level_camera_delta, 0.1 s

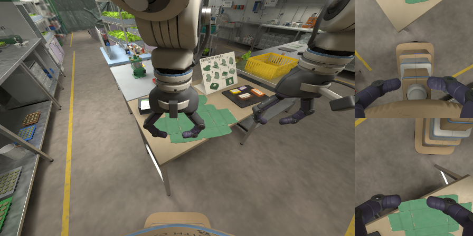R 253 234 218, 0 100 0, -100 0 0, 35, tips 0 -26 130, 0 26 131. L -7 245 182, 0 100 0, 100 0 0, 36, tips 0 27 130, 0 -26 130. Base. Head 0 44. Camera 595, 0 70 72, 100 0 0

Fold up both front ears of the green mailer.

R500500499500500500501t500500500i500500500 L500500499500500500501t500500500i500500500 B496456529 E499500
